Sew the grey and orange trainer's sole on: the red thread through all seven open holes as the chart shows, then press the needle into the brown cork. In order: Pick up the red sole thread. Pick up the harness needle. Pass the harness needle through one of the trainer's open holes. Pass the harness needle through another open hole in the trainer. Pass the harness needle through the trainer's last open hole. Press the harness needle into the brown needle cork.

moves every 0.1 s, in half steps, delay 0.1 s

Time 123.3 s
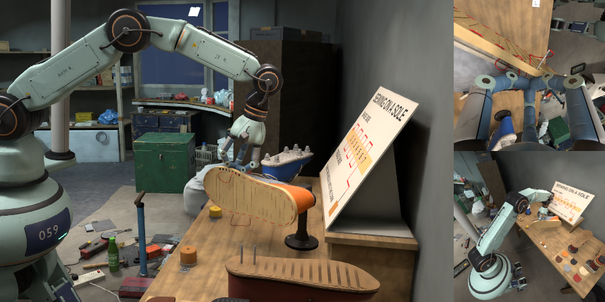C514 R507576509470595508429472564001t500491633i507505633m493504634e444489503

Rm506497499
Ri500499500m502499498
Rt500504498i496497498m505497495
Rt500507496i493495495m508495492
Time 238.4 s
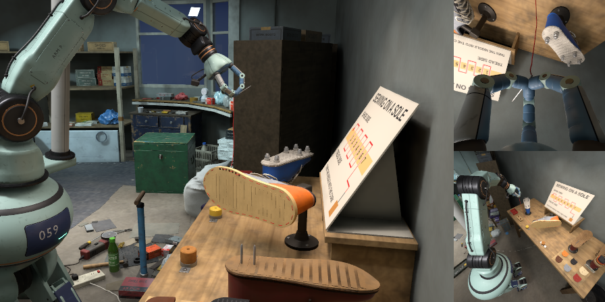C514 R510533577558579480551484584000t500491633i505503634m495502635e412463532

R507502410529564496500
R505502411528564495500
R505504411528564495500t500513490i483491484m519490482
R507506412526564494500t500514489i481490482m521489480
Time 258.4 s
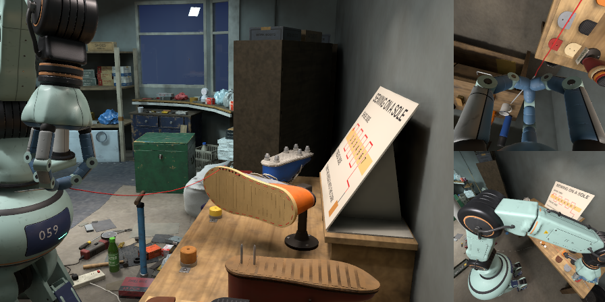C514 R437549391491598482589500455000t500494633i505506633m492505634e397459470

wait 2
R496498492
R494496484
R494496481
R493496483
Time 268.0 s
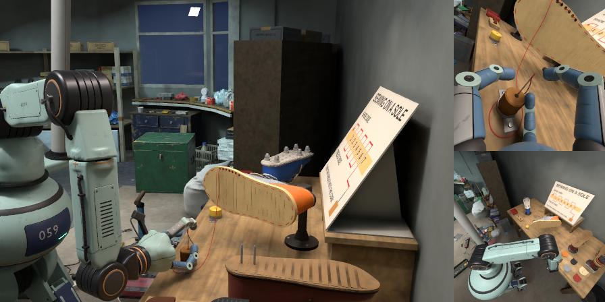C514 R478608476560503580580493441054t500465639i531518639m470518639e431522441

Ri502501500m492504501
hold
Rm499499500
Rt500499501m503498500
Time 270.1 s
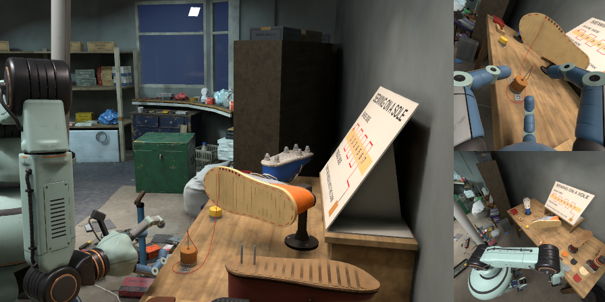C514 R461602461559503581580492441059t500462640i533519640m468518639e417517431

hold
hold
hold
hold
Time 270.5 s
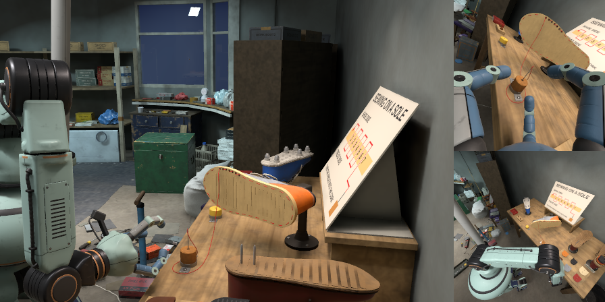C514 R461602461559503581581492441059t500462640i533519640m468518639e417517431

hold
hold
hold
hold
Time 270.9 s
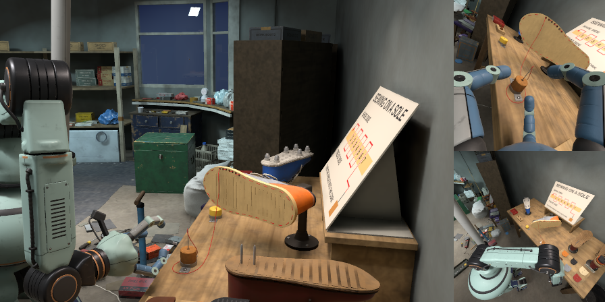C514 R461602461559503581581492441059t500462640i533519640m468518639e417517431

done
